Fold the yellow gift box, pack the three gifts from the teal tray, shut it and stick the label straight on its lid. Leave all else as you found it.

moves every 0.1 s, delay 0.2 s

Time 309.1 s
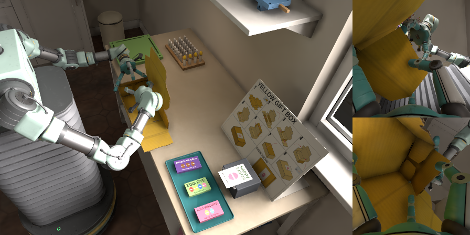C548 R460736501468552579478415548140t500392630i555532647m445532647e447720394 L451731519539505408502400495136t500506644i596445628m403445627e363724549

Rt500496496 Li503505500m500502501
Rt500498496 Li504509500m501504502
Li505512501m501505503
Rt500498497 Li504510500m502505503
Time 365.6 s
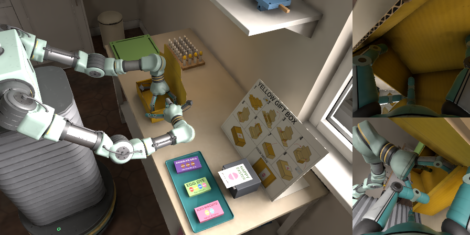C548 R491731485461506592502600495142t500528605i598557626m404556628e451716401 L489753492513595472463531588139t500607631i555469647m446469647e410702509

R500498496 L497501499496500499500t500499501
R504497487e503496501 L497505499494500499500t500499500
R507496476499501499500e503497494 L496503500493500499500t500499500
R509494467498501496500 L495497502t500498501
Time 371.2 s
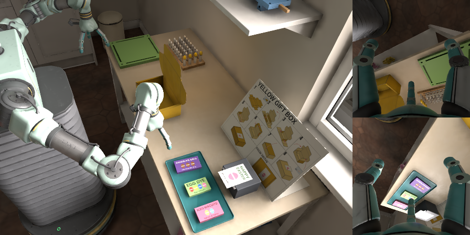C548 R482722420500600500590500544142t500423648i571541646m429541647e458685357 L392713572501600498456502590142t500582647i571459647m429459647e325674583

Rt500498499
B503498499
B511490496
B522479492
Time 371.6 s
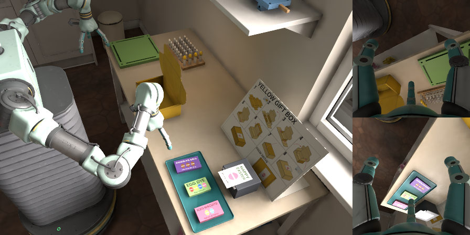C548 R482722420500600500590500544142t500419647i571541647m429541647e458685357 L393713572501600498456503590142t500582647i571459647m429459647e326674583

B531469488
B535465486
B534466486
B527474489
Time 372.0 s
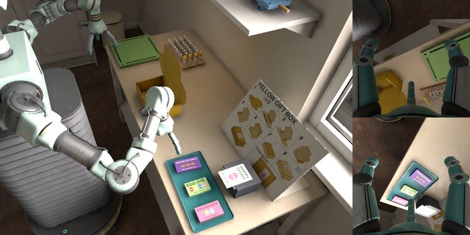C548 R497722410500600500591500541142t500418646i571541647m429541647e471685348 L413713565501600498459503591142t500582647i571459647m429459647e347674579

B515485494
hold
hold
hold
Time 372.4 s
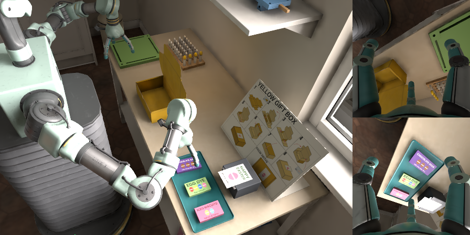C548 R507723403499600500592500539142t500418646i571541647m429541647e479684342 L427713559501600498461502592142t500582647i571459647m429459647e358674575

hold
hold
hold
hold
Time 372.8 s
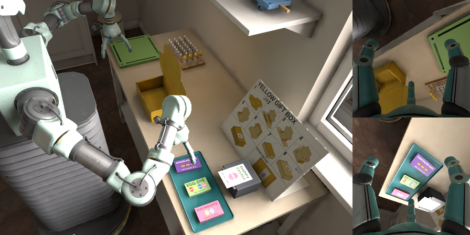C548 R506722404500600500592500539142t500418646i571541647m429541647e479685343 L425713560501600498461503592142t500582647i571459647m429459647e358674575

hold
hold
hold
hold
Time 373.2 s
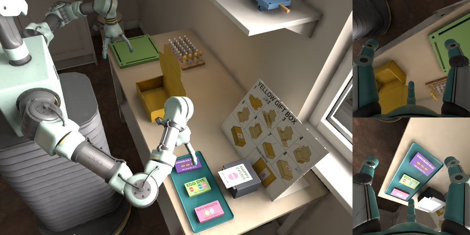C548 R506722404500600500592500539142t500418646i571541647m429541647e479684342 L425713560501600498461502592142t500582647i571459647m429459647e358674575

R502503501500501500500t500505500i496498500m504498500
R503507502500502500500t500513500i489494500m510494500
R504510503500503500500e502504506
R504510503t500510500i491495500m509495499e501504504
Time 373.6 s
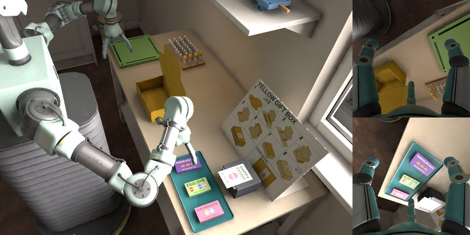C548 R507723404500600500592500538138t500424647i567538647m433539647e479685343 L425713560501600498461502592142t500582647i571459647m429459647e358674575

R505509503500502500500t500506500i490495500m508495499e502504506
R505510503500502500500t500505500i490494500m509495500e501507506
R505510503500503500500t500505500i490494500m510494500
R504510504500503500500t500506500i491494500m510494500
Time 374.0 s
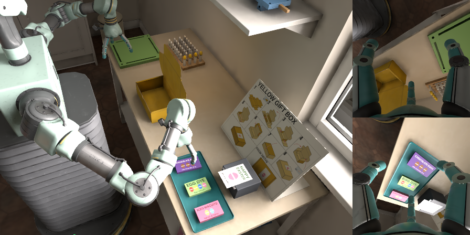C548 R509727405500600500593500536112t500435647i554532647m445532647e479687344 L425713560501600498461502592142t500582647i571459647m429459647e358674575

R505509504500503499500t500507500i496498500m504498500
R505509504501503499500t500508500i496498500m504498500
R505509503t500508500m503498500
R505510503500503500500t500504500i489493499m512493499
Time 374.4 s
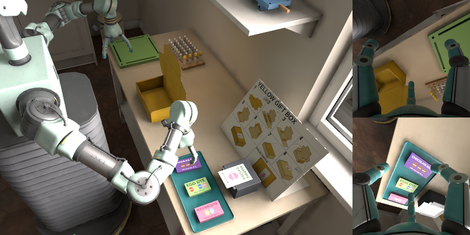C548 R511731407500600500595500532095t500443647i547527647m453528647e479690347 L425713560501600498461502592142t500582647i571459647m429459647e358674575

R505510503t500499500i499499500m502499500
R504510503500503500500t500501500
R504510503
R504509503500503500500
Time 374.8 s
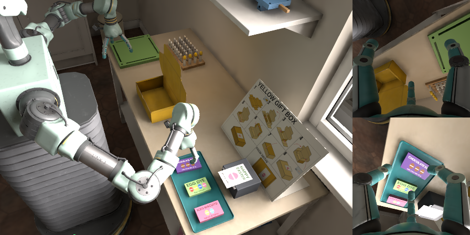C548 R513735409500600500596500529085t500446647i543524647m458525647e479692349 L425713560501600498461502592142t500582647i571459647m429459647e358674575

R503505502
hold
hold
R499499499
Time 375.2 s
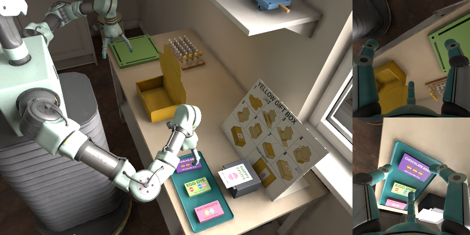C548 R514738410500600500596500526087t500448647i545526647m456526647e479694351 L425713560501600498461502592142t500582647i571459647m429459647e358674575

hold
hold
hold
R500499499
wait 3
R499514499t500502500i497499500m502498500e494517505
R498529499t500508499i490495499m510494499
R497536498500499500500t500502500i497498500m503498500
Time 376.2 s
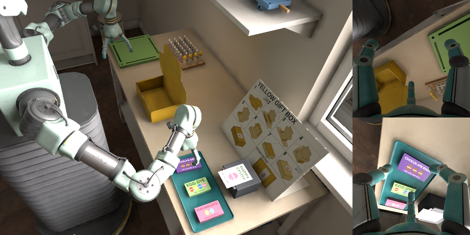C548 R514739410500600500596500526087t500448647i544525647m456526647e479695351 L425713560501600498461502592142t500582647i571459647m429459647e358674575

R499530499i501500500m499501500
R499523499
R499519499i503502500
R499514499
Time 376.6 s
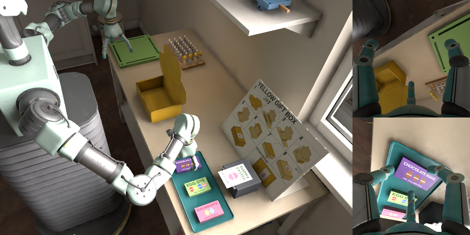C548 R514752409500600500596501527081t500451647i542524647m459524647e475704352 L425713560501600498461502592142t500582647i571459647m429459647e358674575

R499509499
R500504499
hold
hold
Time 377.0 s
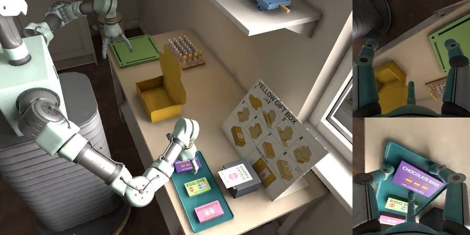C548 R514756409500600500596500527083t500450647i543525647m457525647e473707353 L425713560501600498461502592142t500582647i571459647m429459647e358674575

hold
Rt500504500i496498500m504498500
Rt500505500m504497500
Rt500505500i496497500m504497500
Rt500505500i496497500m504497500
Rt500505500i496497500m504498500
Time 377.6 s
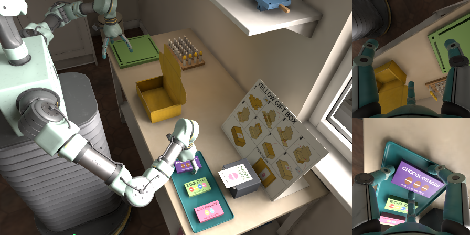C548 R514756409500600500596500527076t500454647i540523647m460523647e473707353 L425713560501600498461502592142t500582647i571459647m429459647e358674575

Rt500505500i496498500m504498500
Rt500505500i495498500m505498500
Rt500502500i495498500m504498500
Rt500503499i497498499
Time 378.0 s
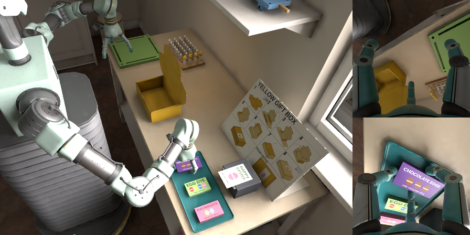C548 R514756409500600500596500527067t500459647i536521647m464521647e473707353 L425713560501600498461502592142t500582647i571459647m429459647e358674575

Rt500506498i492495498m508496498
Rt500510497i488493496m513493496
Rt500510497i487493496m514492496
Rt500509498i487493497m513493497
Ri487494497
R499499500
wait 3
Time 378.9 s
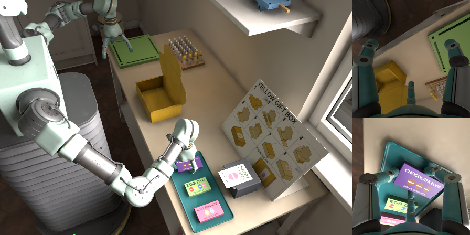C548 R514756409500600500596500527061t500463646i534519646m466519646e473707353 L425713560501600498461502592142t500582647i571459647m429459647e358674575

R499498499
R499494499
R499489499
R499479500
R498469503500498500500m513495497e510484500
R494455514500491500500e517476506
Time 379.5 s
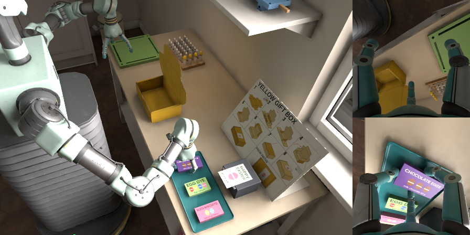C548 R514754409500600500596500527061t500463646i534519646m466519646e474705352 L425713560501600498461502592142t500582647i571459647m429459647e358674575

R488448526500483500500e522471513
R484453535500477500500e523473521
R483466539500473500500e519482528
R483480540500471500500
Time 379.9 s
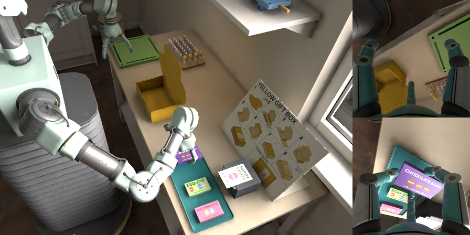C548 R511738416500600500592500540061t500463646i534519646m466519646e481695356 L425713560501600498461502592142t500582647i571459647m429459647e358674575

R484487539501468500500e513492532
R485492538501466501500
R485493539501464501500
R485494540500463500500i486495497m513496497e508498537
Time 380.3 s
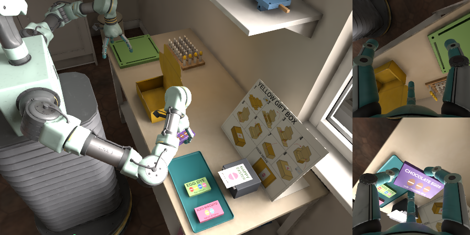C548 R505731430500600500570500572061t500463646i534519646m466519646e486692367 L425713560501600498461502592142t500582647i571459647m429459647e358674575

R485495541500463500500e508494537
R484496542500465500500e506495538
R484496543501467500500
R483497546501470499500
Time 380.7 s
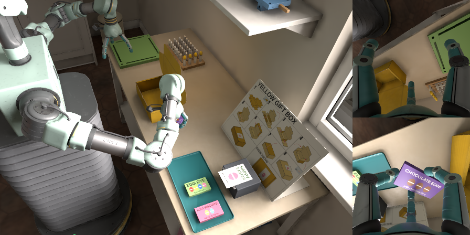C548 R499730445500600500529501596061t500463646i534520646m467519646e488690381 L425713560501600498461502592142t500582647i571459647m429459647e358674575

R483498549501473499500e499498549
R482499556500475500500e496497557
R482499563500477500500
R482501567501479500500e486498568
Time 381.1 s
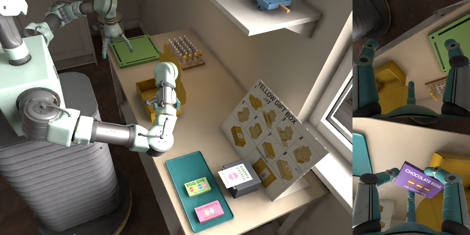C548 R492729463500600500491500600061t500463646i534520646m467519646e487689398 L425713560501600498461502592142t500582647i571459647m429459647e358674575

R484501566501482500500e480500567
R487502558501487499500
R490504548501492499500
R494509537t500506499m514496497
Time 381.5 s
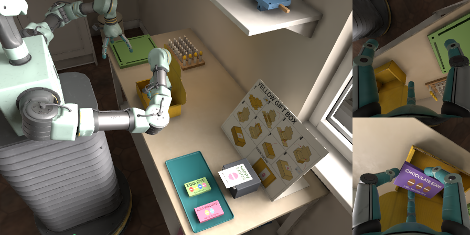C548 R486730488499600499465500594061t500463646i534520646m467520646e480689422 L425713560501600498461503592142t500582647i571459647m429459647e358674575

R496512528
R498509516
hold
hold
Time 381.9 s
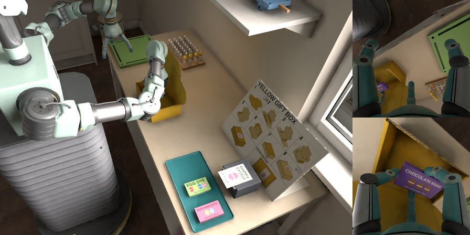C548 R483734502500600500461500592061t500463646i535520646m467520646e473690434 L425713560501600498461503592142t500582647i571459647m429459647e359674575

Ri485495497m514495496
hold
hold
hold
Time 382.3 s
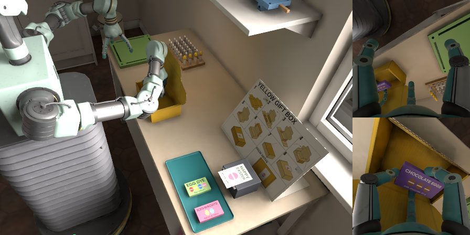C548 R483735503500600500461500592061t500463646i535520646m467520646e473691434 L425713560501600498461503592142t500582647i571459647m429459647e359674575

hold
R499498498
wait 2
R500516497
R501534497
R501543497
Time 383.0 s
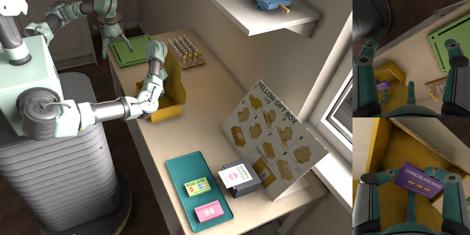C548 R483735503500600500461500592061t500463646i535520646m467520646e472692434 L425713560501600498461503592142t500582647i571459647m429459647e359674575

R501537498
R500528498t500505499i484496496
R500521499
R499515499
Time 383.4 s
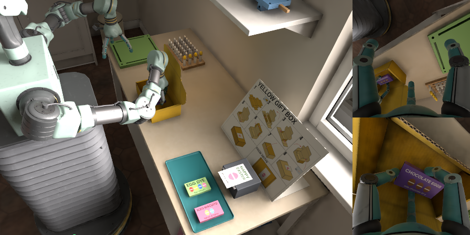C548 R484750502500600500461500592061t500463646i535520646m467520646e468700434 L425713560501600498461503592142t500582647i571459647m429459647e359674575

R499511499i485495496
R499506498
hold
hold
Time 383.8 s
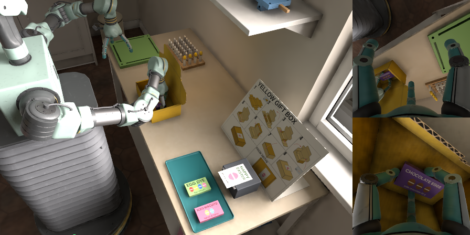C548 R484756502500600500461500592061t500463646i534520646m467520646e467703434 L425713560501600498461503592142t500582647i571459647m429459647e359674575

hold
Rt500504499i489497497m511497497
Rt500501500i496499500m504499500
Rt500499500i501500500m499500500
Rt500498500i502501500m498501500
Rt500496500i502502500m498502500
Rt500495500i503502500m497502500
Rt500487500i510506500m490506500
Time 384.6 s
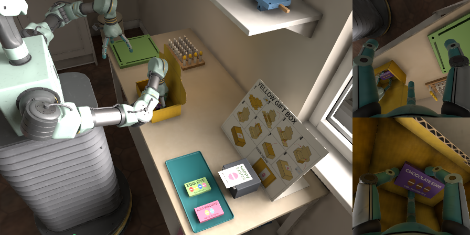C548 R484756502500600500461500592065t500462646i536521646m464521647e467703434 L425713560501600498461503592142t500582647i571459647m429459647e359674575

Rt500486500i511506500m489506500
Ri508504500
hold
hold
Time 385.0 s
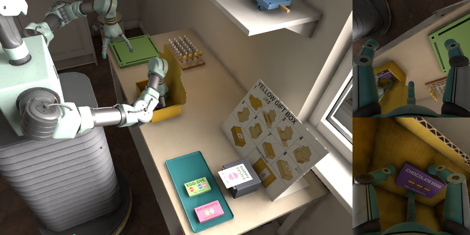C548 R484756502500600500461500592088t500449646i545527647m455526647e467703434 L425713560501600498461503592142t500582647i571459647m429459647e359674575

hold
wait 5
R499492499
R499483499
R499468498e505488503
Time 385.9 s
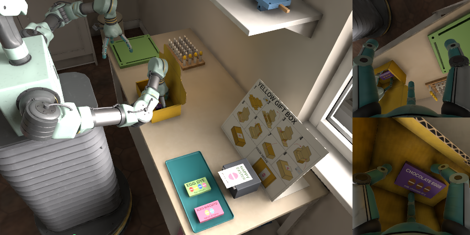C548 R484756502500600500461500592093t500446646i547527647m453527647e467702434 L425713560501600498461503592142t500582647i571459647m429459647e359674575

R499457496
R499448494
R499447489
R502459477500503500500
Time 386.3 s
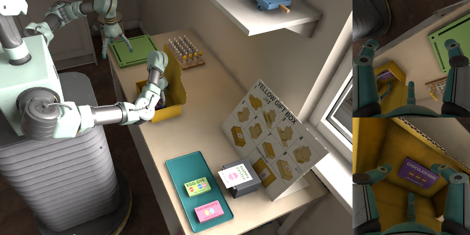C548 R484742502500600500461500592093t500446646i547527647m453527647e470697433 L425713560501600498461503592142t500582647i571459647m429459647e359674575

R505474462499508501500
R510486442500515501500
R514490426500520501500e528495430
R518494416500524501500e524496420
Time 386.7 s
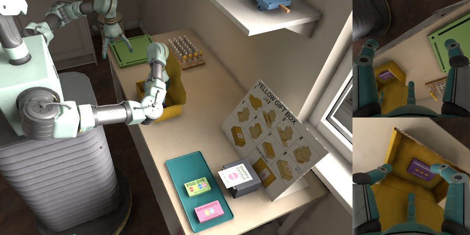C548 R485731493500600500467500594093t500446646i547527647m453527647e478690426 L425713560501600498461503592142t500582647i571459647m429459647e359674575

R521495414500526501500e517494419
R523497418499528501500e510492422
R524499422499529500500e503493427
R524500424499531500500e497494431
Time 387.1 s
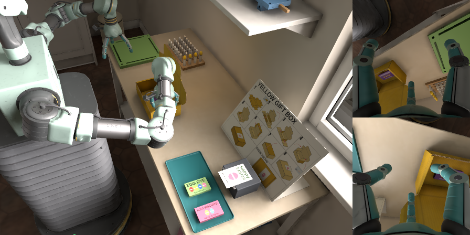C548 R495729459500600501502499600093t500446646i547527647m453527647e489687391 L425713560501600498461503592142t500582647i571459647m429459647e358674575

R526501423500533500500e492494432
R527501422500536501500e488494436
R527501423500537501500e484494439
R526502426500536500500
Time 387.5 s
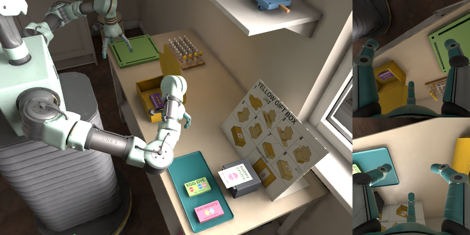C548 R505729432500600500542500591093t500446646i547527647m453527647e487685364 L425713560501600498461503592142t500582647i571459647m429459647e358674575

R525502430500534500500
R522503435499531500500
R521503441499527500500
R519506448500522500500
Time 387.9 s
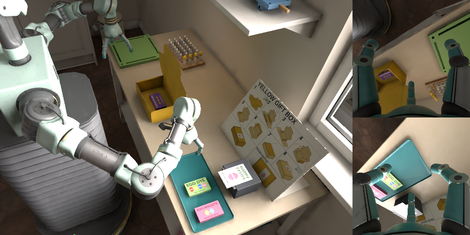C548 R516731406500600500578500563093t500446646i547527647m453527647e481681345 L425713560501600498461503592142t500582647i571459647m429459647e358674575

R517510455500518500500e487504482
R515515461500514500500
R513518467499511499500
R508513478499507499500
